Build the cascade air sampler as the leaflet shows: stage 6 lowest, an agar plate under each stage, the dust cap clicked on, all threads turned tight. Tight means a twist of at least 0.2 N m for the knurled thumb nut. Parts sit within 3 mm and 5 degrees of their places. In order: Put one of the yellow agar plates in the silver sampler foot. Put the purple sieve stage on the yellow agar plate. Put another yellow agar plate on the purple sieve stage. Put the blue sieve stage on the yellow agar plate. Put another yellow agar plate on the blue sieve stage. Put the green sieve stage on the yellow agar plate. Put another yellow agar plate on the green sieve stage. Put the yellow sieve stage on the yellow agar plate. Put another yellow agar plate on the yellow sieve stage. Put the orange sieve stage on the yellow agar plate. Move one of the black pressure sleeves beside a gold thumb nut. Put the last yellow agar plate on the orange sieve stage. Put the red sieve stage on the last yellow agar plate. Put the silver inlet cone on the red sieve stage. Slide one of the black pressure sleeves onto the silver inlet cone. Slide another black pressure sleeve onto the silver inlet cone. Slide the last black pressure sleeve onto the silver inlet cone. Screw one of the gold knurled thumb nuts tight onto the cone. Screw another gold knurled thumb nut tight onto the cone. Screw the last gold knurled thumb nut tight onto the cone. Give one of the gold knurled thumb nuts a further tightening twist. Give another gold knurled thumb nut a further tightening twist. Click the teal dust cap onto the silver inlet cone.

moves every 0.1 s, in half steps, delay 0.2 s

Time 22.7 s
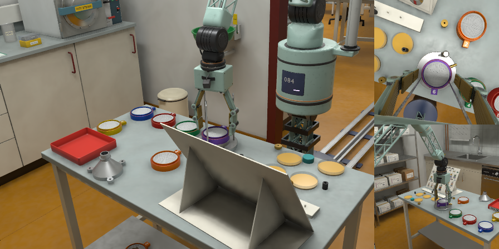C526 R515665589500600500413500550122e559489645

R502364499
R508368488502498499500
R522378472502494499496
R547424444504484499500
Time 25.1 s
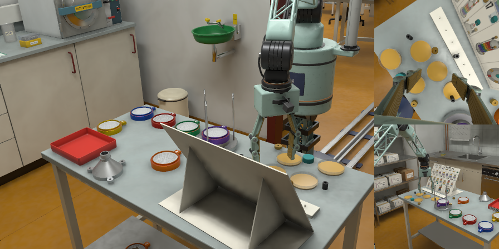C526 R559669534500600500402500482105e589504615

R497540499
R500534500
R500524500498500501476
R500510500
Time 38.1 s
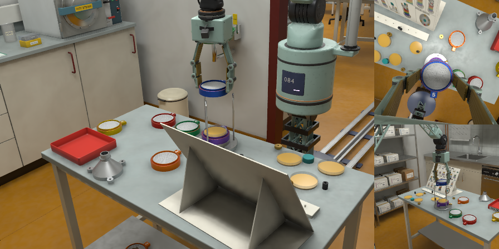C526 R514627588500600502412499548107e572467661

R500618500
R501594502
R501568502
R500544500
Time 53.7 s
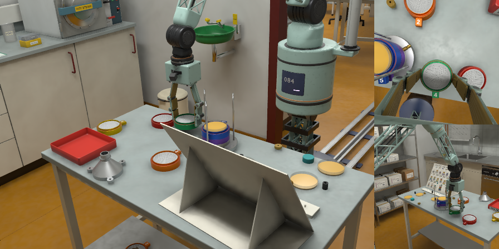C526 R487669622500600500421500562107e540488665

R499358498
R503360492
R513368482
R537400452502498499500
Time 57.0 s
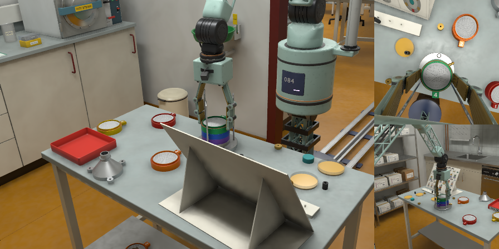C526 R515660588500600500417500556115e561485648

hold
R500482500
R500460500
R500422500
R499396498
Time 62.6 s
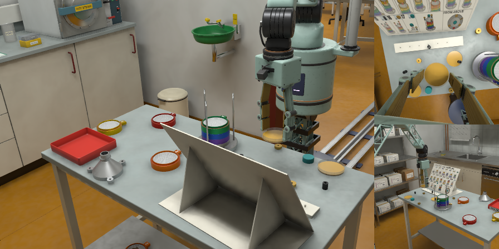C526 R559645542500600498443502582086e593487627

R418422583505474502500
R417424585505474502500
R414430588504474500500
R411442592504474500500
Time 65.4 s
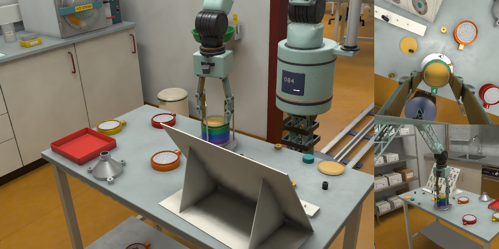C526 R514654588500600500412500548086e563481650

hold
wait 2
R500480500
R500456500
R500416500
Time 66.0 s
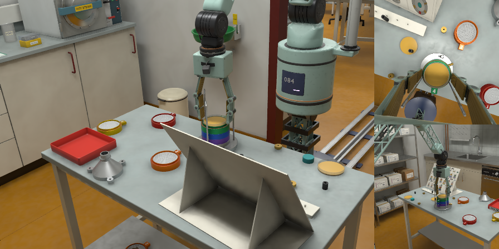C526 R514654588500600500412500548102e563481650

R496392501
R476384509500502500500
R450402521501504497504
R417458536501508497500
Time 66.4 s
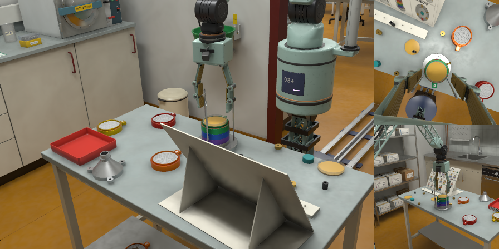C526 R514639588499600500412500548102e568474656

R391510546501510497506
R378544551502512499500
R376546551502512499500
R379542553501512502500
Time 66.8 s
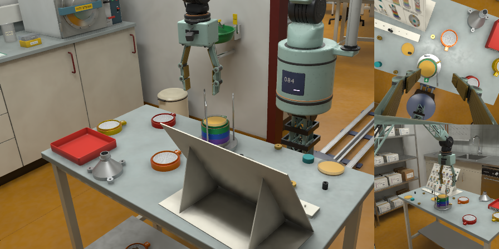C526 R503627593500600499414500552108e563471663

R377544553500512504505
R377546553500512504500
R379544553500510504503
R378544551501510504500
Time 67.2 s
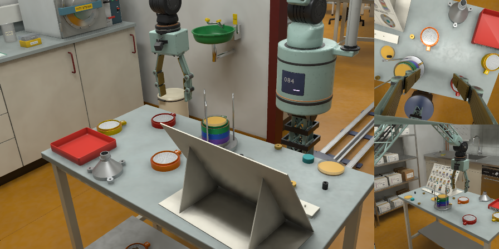C526 R475637605502600500420502559113e545482666

R378544551501512504500
R378546551500512506500
R377546553500512506505
R379544553500512506500
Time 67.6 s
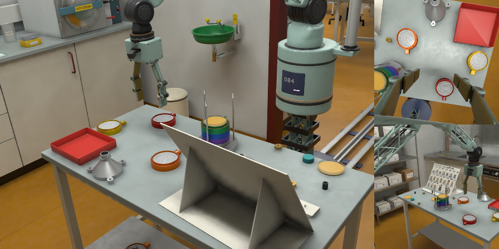C526 R453644614502600500423502564116e529495670

R376546551500512504503
R378546551500510504500
R380546550500510506500
R399552543500510506500
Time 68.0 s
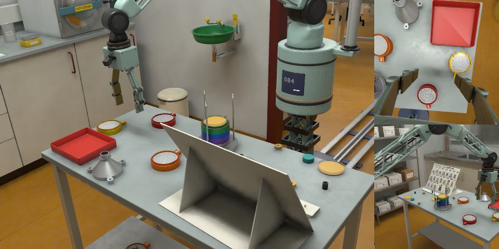C526 R426654626502600500430501571124e513511675

R420556533500508506500
R452550520
R478536509
R494518500
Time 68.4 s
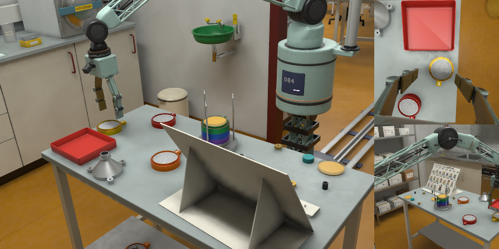C526 R407663634503600500434501576124e500530680

R497508499500500504500
hold
hold
R500516500500498500500
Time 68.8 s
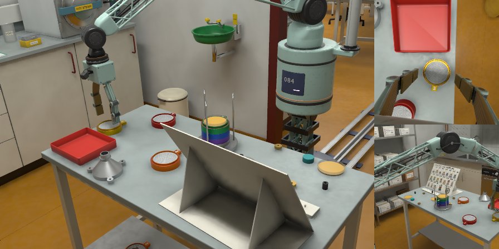C526 R402669636501600500435500576124e498534680

R500532500500496500500
R500544500500496500500
R500542500
R500532500
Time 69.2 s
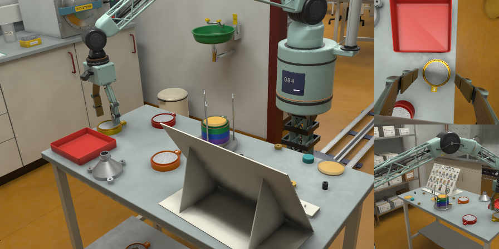C526 R402672636501600500434500575124e498536680

R500524500499500503476
hold
R500504500
R500500500500500500500
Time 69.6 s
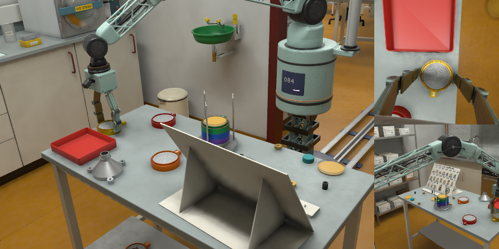C526 R402679636500600500433500575124e497539679

hold
hold
hold
hold
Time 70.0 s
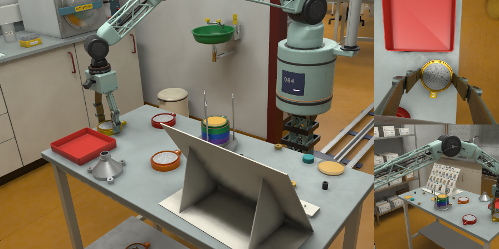C526 R402680636500600500433500575107e497539679

R500484500500500500504
R502466499
R507440497
R520428490
R553424477501496497500
R585426463501492497500
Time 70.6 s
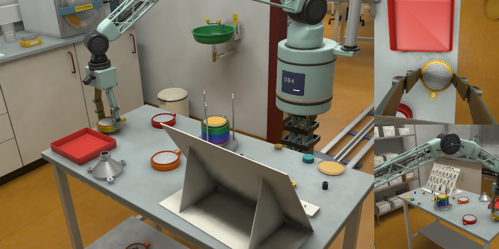C526 R403674636499600500433500575107e499534680

R605430456502490499500
R611434454503490497500
R613438453502490495500
R613440453502488493500
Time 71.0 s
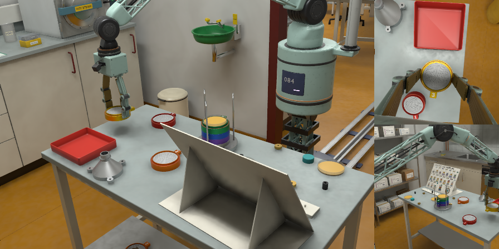C526 R418659629498600499430499572107e510515677

R611438454502488495500
R611440454502490495500
R613440453502490495500
R611440454500490496500
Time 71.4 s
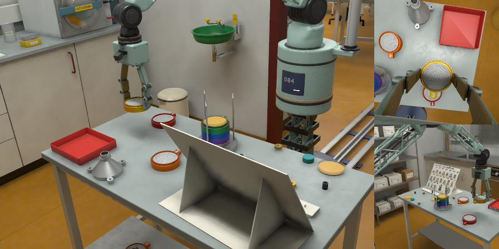C526 R440647620498600500425499566107e525497673

R611438454500490496500
R613438453500490494500
R613438453502490493500
R611440454502490495500
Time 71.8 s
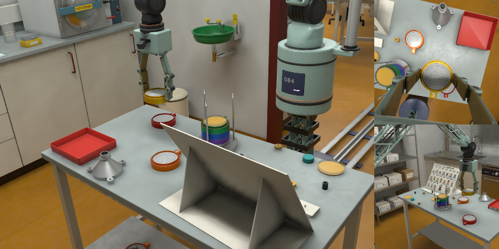C526 R463635610497600500421498561107e542482670

R611440454502490495500
R613440453500490496500
R612440451500490496500
R610448452500490496500
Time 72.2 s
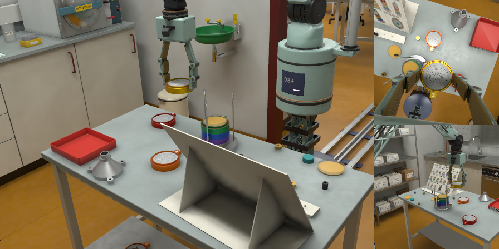C526 R486623601498600500417498555107e558471668

R599486456500490496500
R585536463500492496500
R549590477
R520618490
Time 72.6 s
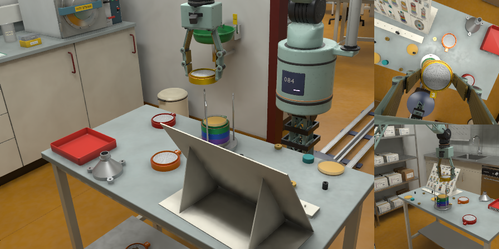C526 R508613591498600500413498549107e572464667

R500626500
R498614501
R498588501
R497564499
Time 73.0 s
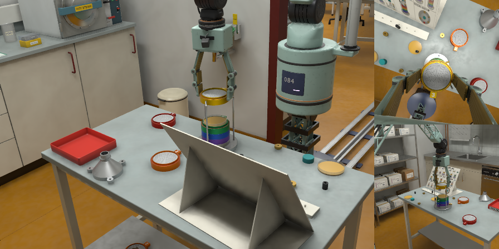C526 R515634588500600501412500548107e569472657

R500542500
R500528500
R500516500
hold
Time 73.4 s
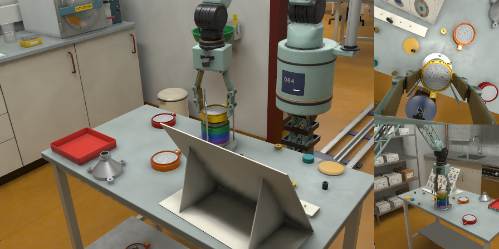C526 R515649588500600500412500548107e564479652

hold
hold
R500502500
R499508498
R499512498
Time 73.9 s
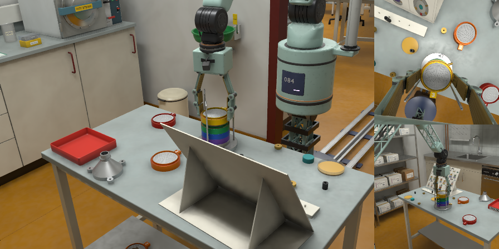C526 R515651588500600500412500548107e564480651

R499512498
R500510500
R500508500
R500506500
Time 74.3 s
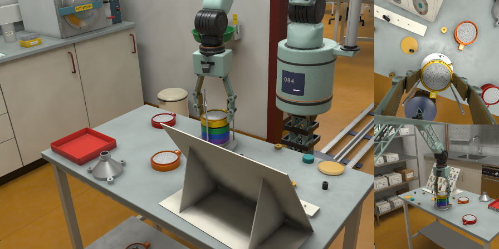C526 R514653588500600500412500548107e563481650

hold
hold
R501500502500502500515
hold
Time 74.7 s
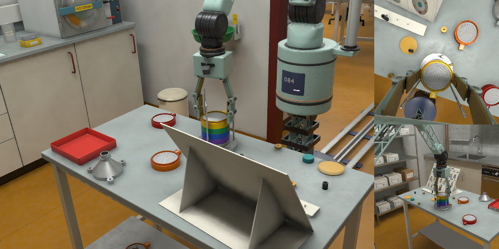C526 R514655588500600500412500548107e563482650

hold
hold
hold
hold
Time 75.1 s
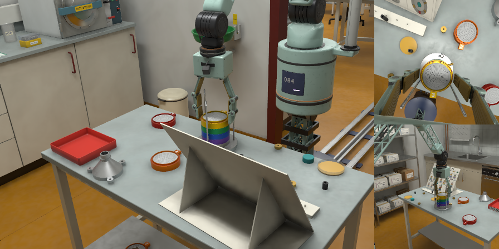C526 R514655588500600500413500549122e563482650

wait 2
R500482500
R500458500
R500418500
R503392497
R523386487502496499500
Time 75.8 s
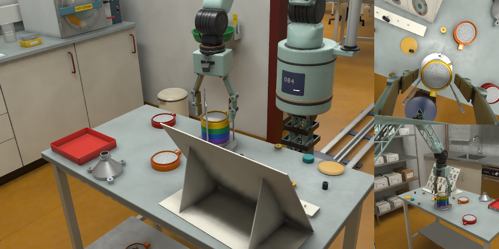C526 R515651588500600500413500549122e564479651

R548404473502494499496
R580460457502492499500
R602512446501490497494
R613546438501488497500
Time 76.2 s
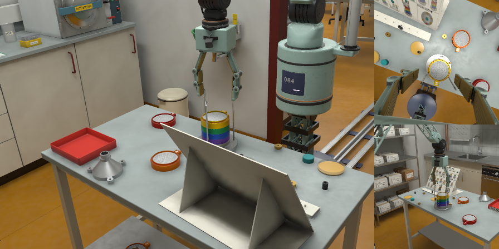C526 R519630586499600499412500547122e573469658

R615550437501486497500
R614546439499488498500
R613546438499488498496
R614546439499488498500
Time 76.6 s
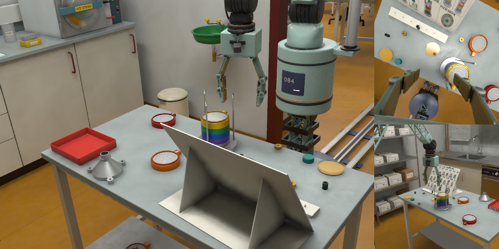C526 R540635574499600501408499539116e584470649

R614548439499488498500
R612548440497488497497
R613548438497488497495
R613546438497488497500
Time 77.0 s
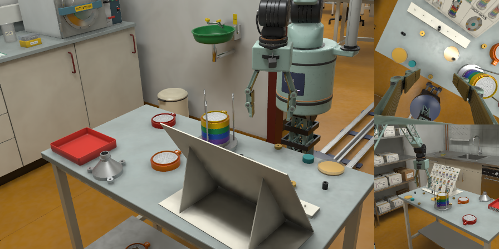C526 R564644562499600502405498532112e595476638

R614546439497488497500
R612548440497488497500
R610548441497488497497
R594554449497488497500
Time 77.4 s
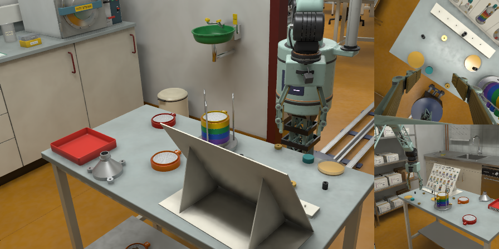C526 R587654549499600501403499524107e607483626

R570554460497492497500
R540548476497496497500
R519536488
R504518499
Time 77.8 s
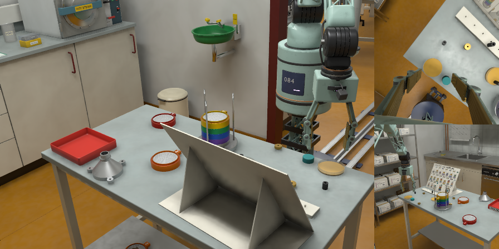C526 R606664539499600501401499516104e618493616

hold
R500500500
hold
R500504500
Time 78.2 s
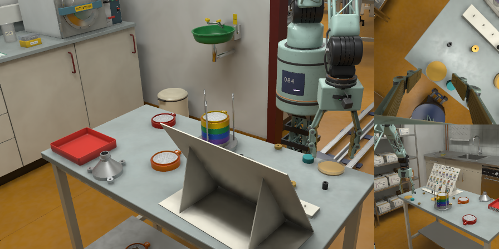C526 R608669537500600501401499516104e619496614

R499514498
R501528497
R501538497
R501540497
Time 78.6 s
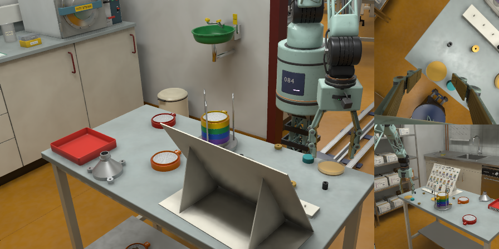C526 R608670537500600500401500516104e619496613

R500534500
R500524500500500500476
R500510500
hold
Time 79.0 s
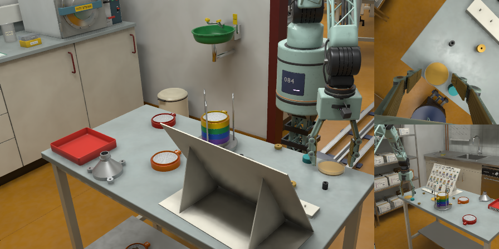C526 R608678537500600501401500516104e618501610

hold
hold
hold
hold
